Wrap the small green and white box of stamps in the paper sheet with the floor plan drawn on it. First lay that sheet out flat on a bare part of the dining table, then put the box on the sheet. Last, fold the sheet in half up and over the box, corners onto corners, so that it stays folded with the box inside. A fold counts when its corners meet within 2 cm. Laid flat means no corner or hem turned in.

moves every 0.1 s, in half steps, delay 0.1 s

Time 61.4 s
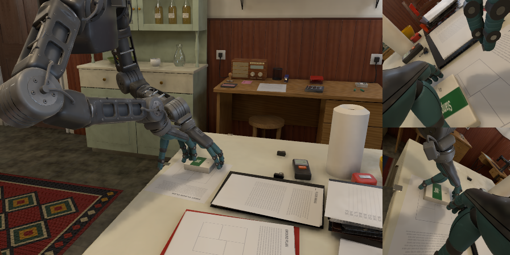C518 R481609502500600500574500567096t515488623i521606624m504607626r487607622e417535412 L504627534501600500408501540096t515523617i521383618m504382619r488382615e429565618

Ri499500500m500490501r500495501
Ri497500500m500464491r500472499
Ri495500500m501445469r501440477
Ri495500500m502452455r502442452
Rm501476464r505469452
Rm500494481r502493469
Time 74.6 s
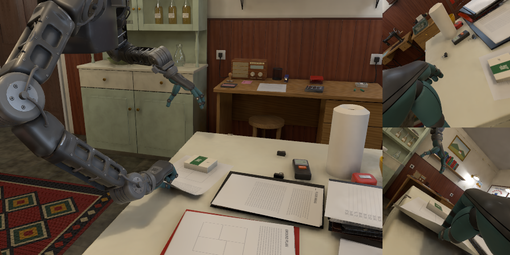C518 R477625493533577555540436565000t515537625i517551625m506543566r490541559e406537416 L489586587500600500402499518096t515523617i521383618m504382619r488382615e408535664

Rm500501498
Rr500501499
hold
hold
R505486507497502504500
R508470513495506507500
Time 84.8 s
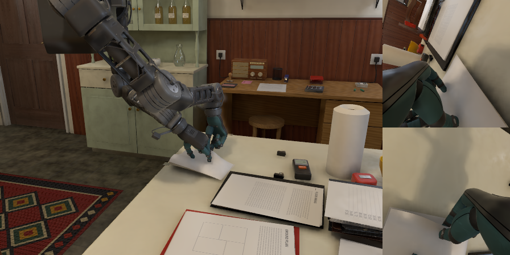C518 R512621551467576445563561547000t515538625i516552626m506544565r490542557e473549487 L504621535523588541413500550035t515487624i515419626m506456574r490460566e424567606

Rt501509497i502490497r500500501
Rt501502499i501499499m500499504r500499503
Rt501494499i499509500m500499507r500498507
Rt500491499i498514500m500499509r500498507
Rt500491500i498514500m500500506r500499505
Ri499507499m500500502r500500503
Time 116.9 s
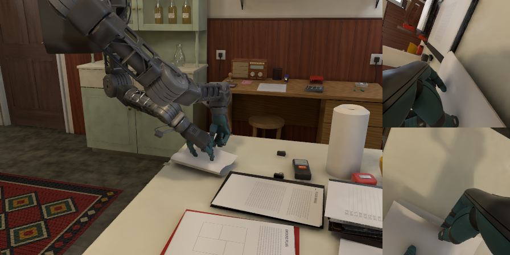C518 R515620553465576445552564556000t515536625i518550625m506544566r490542558e478544489 L507621539525588540416499554035t515488624i515419625m506456574r490460566e418567604

Rt500493499i497516500m500500507r500499506
Rt500493500r500499504
Rm500500502r500499503
Rt500499500i500501500
hold
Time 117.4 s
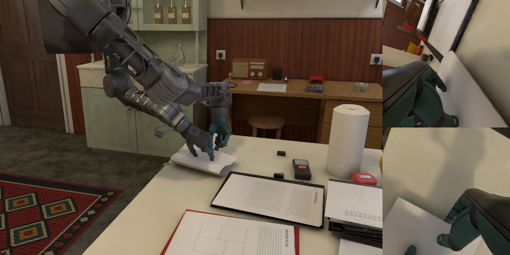C518 R515620553465576445552564556011t515528624i515565625m506544574r490540566e478544489 L507621539525588540416499554035t515488624i515419625m506456574r490460566e418567604

Li501499500
hold
hold
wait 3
R503498505508500499500
R507498509516498498500
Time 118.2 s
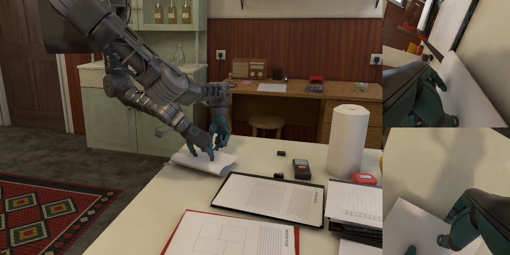C518 R515620553465576446552564556011t515528624i515565625m506544574r490540566e478544489 L507621539525588540416499554035t515488624i515418625m506456574r490460566e418567604

R508496511525496496500 Li500501500
R510494516529496492500
R512492516530492488500 Li499501500
R511492518529488482500
R509488518529488480500
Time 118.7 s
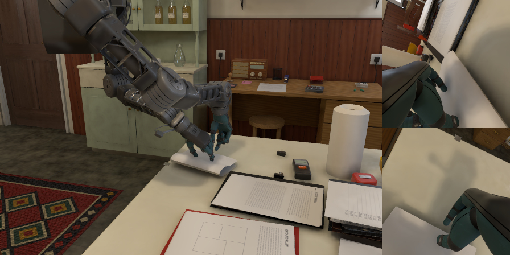C518 R518619558473589464553545572011t515528624i515565625m506544574r490540566e475548479 L507621539525588540416499554035t515488624i515419625m506456574r490460566e418567604

R508480515527490482500
R506462511525494483500
R507444509522496485500 Li501500500
R512436498520498487500
R523434483520500487500
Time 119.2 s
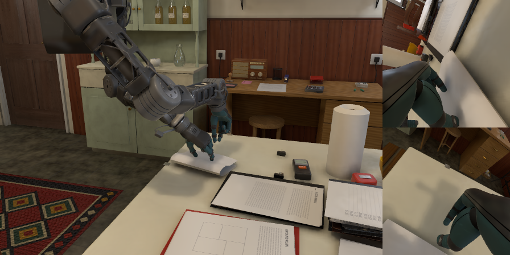C518 R521609562490598485553518583011t515528624i515565625m506544574r490540566e473549467 L507621539525588540416499554035t515488624i515419625m506456574r490460566e418567604

R536436461518500489500
R547440444513500492500
R544452448509500495500
R532464462507500497500
R515480480
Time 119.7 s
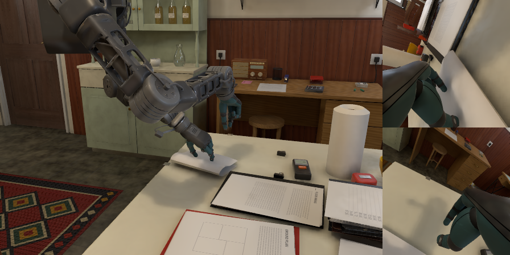C518 R531594552499600498554502584011t515528624i515565625m506544574r490540566e473546454 L507621539525588540416499554035t515488624i515419625m506456574r490460566e418567604

R505494493
hold
hold
L500498500
Li499500500
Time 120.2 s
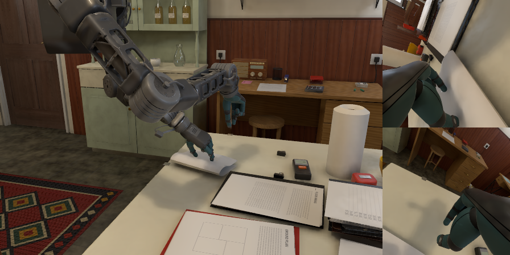C518 R532593550499600499554501584011t515528624i515565625m506544574r490540566e473545453 L507621539525588540416499554035t515488624i515419625m506456574r490460566e418567604

L500496500
L502494502
L502492502
L502492502i501500500
L502492502e507500507
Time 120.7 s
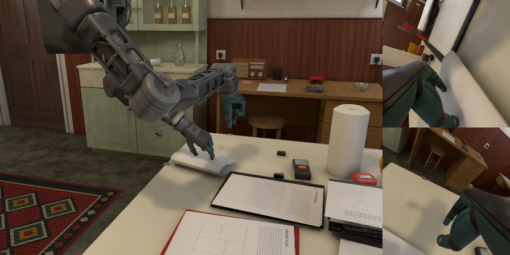C518 R532593550499600499554502584011t515528624i515565625m506544574r490540566e473545453 L507619539525588540416499554035t515488624i514419625m506456574r490460566e418567604

L502494502e514500514
L503492505e516500515
L503492505e514500514
L502494502e511500510
L502494502
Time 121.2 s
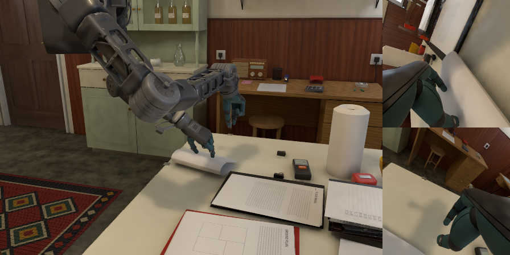C518 R532593550499600499554502584011t515528624i515565625m506544574r490540566e473545453 L507617540525588540416499554035t515488624i515419625m506456574r490460566e421567607

L502492502
L502492502
L502494502
hold
hold
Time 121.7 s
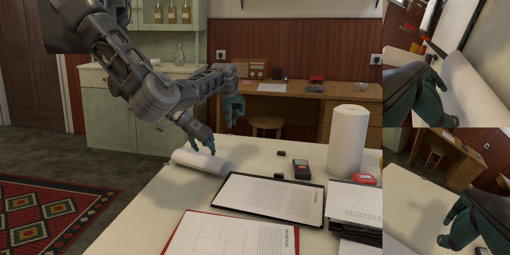C518 R532593550499600499554502584011t515528624i515565625m506544574r490540566e473545453 L508616541525588540416499554035t515488624i515419625m506456574r490460566e421567608

hold
hold
hold
L497490495t500512500i500488500
L493480491t500524499i500477499
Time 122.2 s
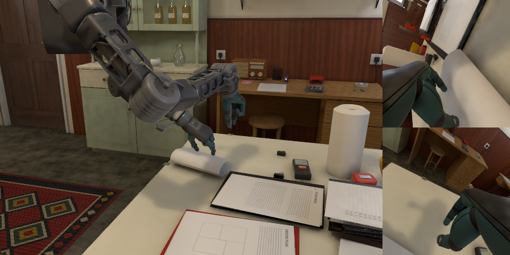C518 R532593550499600499554502584011t515528624i515565625m506544574r490540566e473545453 L508615540525588540416499554039t515490625i515416625m506456574r490460566e421567608

L489476482495500505500t500522498i500479498
L485478476488500510500t500513498i500488498
L484484473480500513500e507498505
L483494475473500518500e517498519
L485500478471500520500e515498518
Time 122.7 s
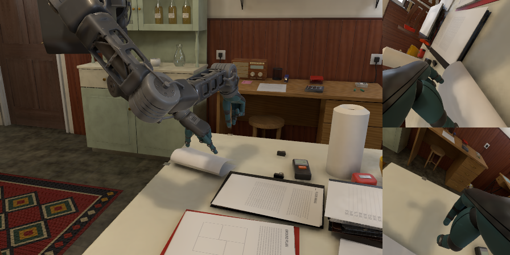C518 R532593550499600499554502584011t515528624i515565625m506544574r490540566e473545453 L503611534516595528416498554072t515512623i515394624m506456574r490460566e422567608

L485500476470498522500e515498518
L483502475470498522500e519496521
L487506478473500520500e513496518
L490514484482500513500
L492524489489500508500
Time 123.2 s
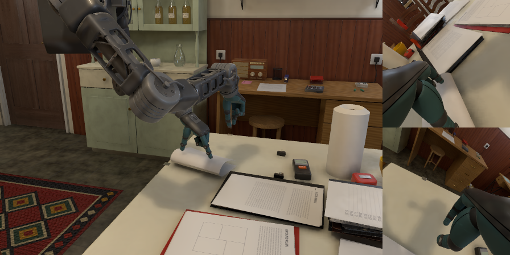C518 R532593550499600499554501584011t515528624i515565625m506544574r490540566e473545453 L499612527499600504416497554072t515512623i515394624m506456574r490460566e425566612

L495530493
L498532500
L500528500
L500526500
L500522500
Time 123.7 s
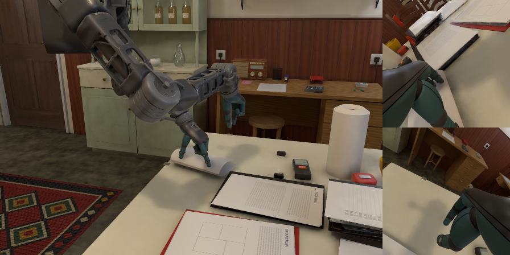C518 R532593550499600499554502584011t515528624i515565625m506544574r490540566e473545453 L498620526497600502416497554072t515512623i515394624m506456574r490460566e424566611

L500522502
L500522500
L500520500
L500516500
L500512502
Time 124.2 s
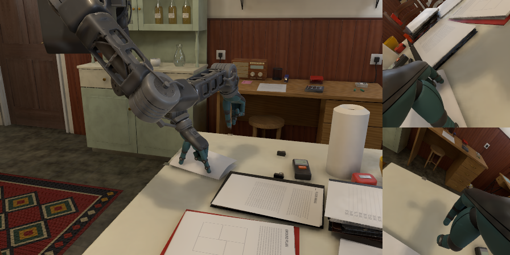C518 R532593550499600499554502584011t515528624i515565625m506544574r490540566e473545453 L498625526497600502416497554072t515512623i515394624m506456574r490460566e424566611

L500506500
hold
hold
hold
hold
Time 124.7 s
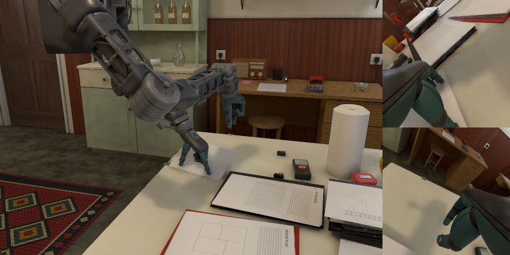C518 R532593550499600499554502584011t515528624i515565625m506544574r490540566e473545453 L498626526497600502416497554072t515512623i515394624m506456574r490460566e424566611

hold
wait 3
L500502500
L500506500
L500510500
L500514500
